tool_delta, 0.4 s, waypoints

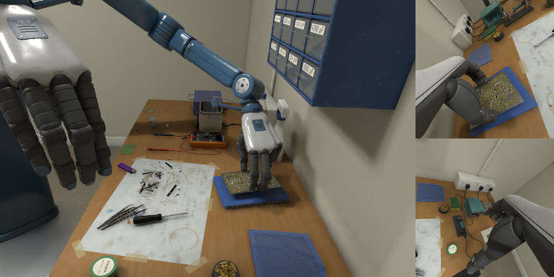R -198 206 359, 0 100 0, 71 0 -70, 136, tips 21 -15 175, 30 148 177, 6 149 178, -18 150 173, -40 147 146. L 154 484 689, 3 100 -1, -23 2 97, 84, tips 21 -14 177, 34 -118 178, 8 -121 178, -14 -60 79, -31 -59 72. Camera 538, 2 46 89, 100 -4 0

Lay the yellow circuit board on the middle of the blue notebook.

R501500500 L499497504500500500486t500494500i500499500m500504499r500500500l501500500
